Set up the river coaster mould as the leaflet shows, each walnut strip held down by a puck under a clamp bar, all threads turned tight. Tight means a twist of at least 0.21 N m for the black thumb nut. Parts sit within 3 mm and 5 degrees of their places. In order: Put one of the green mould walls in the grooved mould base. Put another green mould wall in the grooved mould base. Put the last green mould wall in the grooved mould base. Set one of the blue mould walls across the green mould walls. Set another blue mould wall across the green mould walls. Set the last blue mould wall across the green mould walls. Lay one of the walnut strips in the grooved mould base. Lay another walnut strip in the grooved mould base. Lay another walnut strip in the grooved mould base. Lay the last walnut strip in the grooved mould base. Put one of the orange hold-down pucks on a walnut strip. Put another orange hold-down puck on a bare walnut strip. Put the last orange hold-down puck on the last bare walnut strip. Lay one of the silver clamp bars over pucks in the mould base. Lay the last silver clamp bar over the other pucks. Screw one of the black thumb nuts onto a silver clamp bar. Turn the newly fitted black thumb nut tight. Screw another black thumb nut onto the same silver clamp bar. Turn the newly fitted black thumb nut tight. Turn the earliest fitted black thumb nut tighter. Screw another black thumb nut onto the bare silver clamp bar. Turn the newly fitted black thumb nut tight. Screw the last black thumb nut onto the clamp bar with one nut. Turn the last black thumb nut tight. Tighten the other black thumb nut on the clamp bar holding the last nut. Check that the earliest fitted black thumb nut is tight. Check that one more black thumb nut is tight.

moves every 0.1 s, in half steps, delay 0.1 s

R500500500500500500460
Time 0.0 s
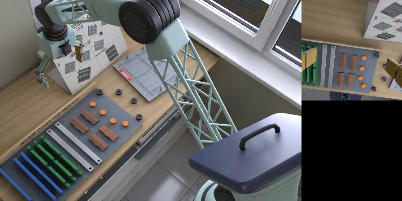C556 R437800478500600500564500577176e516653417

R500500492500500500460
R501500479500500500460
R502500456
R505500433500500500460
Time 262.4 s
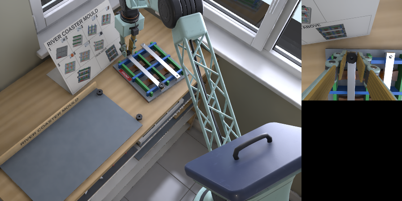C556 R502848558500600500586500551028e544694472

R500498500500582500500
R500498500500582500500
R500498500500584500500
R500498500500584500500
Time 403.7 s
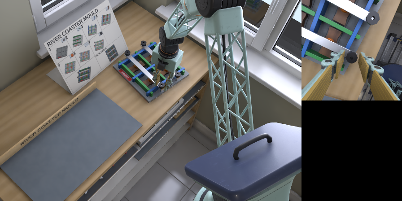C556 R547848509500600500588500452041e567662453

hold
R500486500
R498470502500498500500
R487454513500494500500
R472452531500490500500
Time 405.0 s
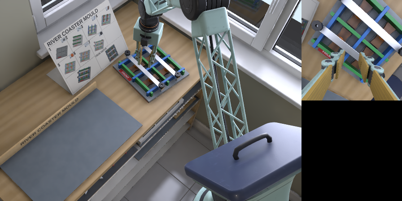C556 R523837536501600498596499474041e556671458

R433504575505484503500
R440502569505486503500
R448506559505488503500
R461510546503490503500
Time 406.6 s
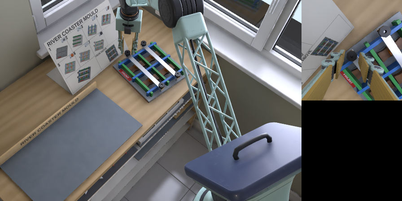C556 R502846558500600500600500494041e544693472

R500510500
hold
R500500500
hold
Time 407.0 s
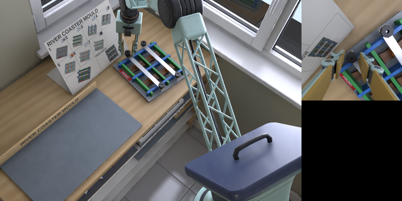C556 R502848558500600500600500494041e544694472

R500500500500500500486
hold
hold
hold
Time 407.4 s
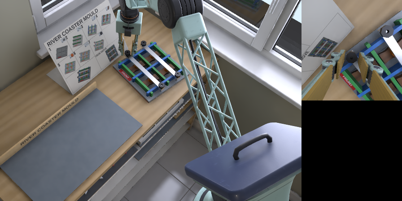C556 R502848558500600500600500494033e544694472

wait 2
R500500500500498500500
R500500500500488500500
R500500500500478500500
R500500500500474500500
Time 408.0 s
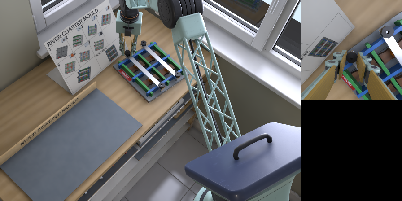C556 R502848558500600500600500497030e544694472

R500500500500474500505
R500500500500482500500
hold
hold
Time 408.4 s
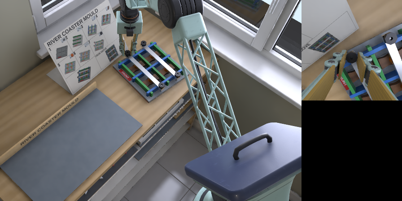C556 R502848558500600500599500513031e544694472

hold
hold
R500500500500498500510
hold
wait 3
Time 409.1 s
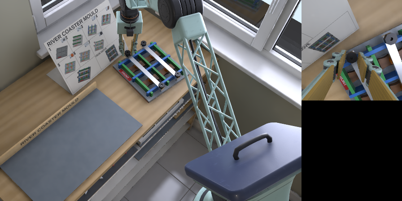C556 R502848558500600500599500514041e544694472

hold
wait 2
R500486500
R500466500
R500440500
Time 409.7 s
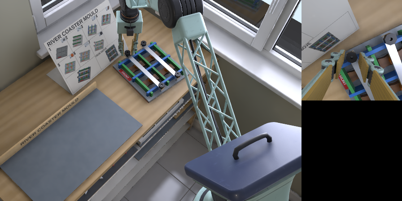C556 R502845558500600500599500514041e544692471

R500422500
R500410500
R500410500
R500422500
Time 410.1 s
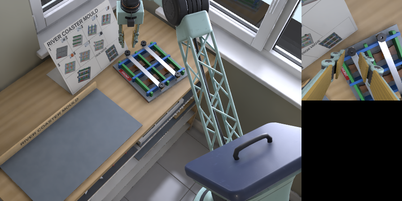C556 R502827558500600501599500514041e547683466

R500438500
R500456502
R500472500
R500486500
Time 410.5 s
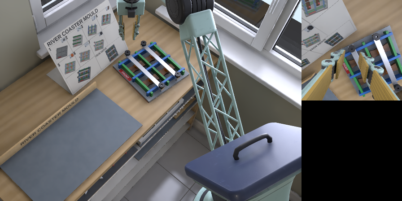C556 R502817558500600501599500514041e548679463

hold
hold
hold
hold
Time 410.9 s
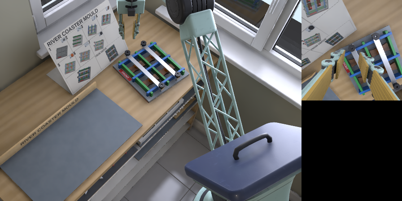C556 R502816558500600500599500514041e548679463

hold
hold
hold
hold
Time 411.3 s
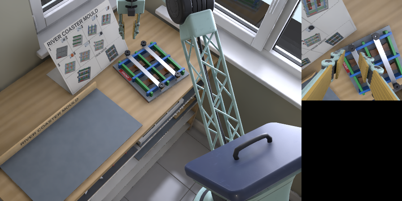C556 R502816558500600500599500514041e548679463

hold
hold
hold
hold
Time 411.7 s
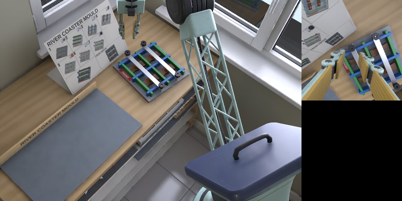C556 R502816558500600500599500514041e548679463

done
